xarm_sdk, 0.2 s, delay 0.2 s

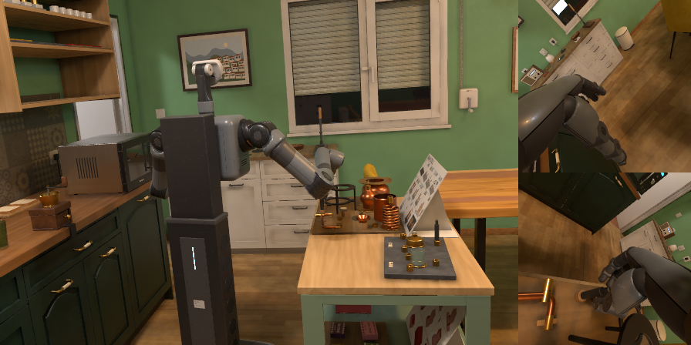R 499 -328 877, 21 -7 -98, 33 94 0, 29, tips 16 24 124, 26 69 125, 6 70 125, -13 40 67. L 520 346 1056, 1 0 -100, -100 9 -1, 96, tips 17 13 122, 29 -106 123, 6 -107 125, -18 -107 121. Base. Camera -1669 -895 1464, 91 37 -20, 36 -93 -8
right.set_servo_cartesian([498.9, -328.0, 876.6, 179.9, 12.6, 160.5])
right.set_gripper_position(258)
right.move_thumb(16.4, 23.8, 123.8)
right.move_index(25.5, 69.2, 124.6)
right.move_middle(5.6, 69.8, 124.6)
right.move_ring(-13.1, 40.3, 66.5)
left.set_servo_cartesian([520.0, 345.9, 1055.8, -179.7, -0.1, -95.2])
left.set_gripper_position(850)
left.move_thumb(16.9, 12.6, 122.0)
left.move_index(29.1, -106.0, 123.5)
left.move_middle(5.6, -106.9, 124.6)
left.move_ring(-18.0, -107.0, 121.0)
base.move(0.0, 0.0, 0.0)

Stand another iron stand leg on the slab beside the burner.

right.set_servo_cartesian([498.9, -328.0, 865.6, 179.7, 13.1, 160.4])
right.set_gripper_position(172)
right.move_thumb(16.4, 29.8, 123.8)
right.move_index(25.5, 64.2, 124.6)
right.move_middle(5.6, 64.8, 124.6)
right.move_ring(-13.3, 40.4, 66.3)
left.set_servo_cartesian([520.1, 345.9, 1055.8, -179.7, -0.1, -95.2])
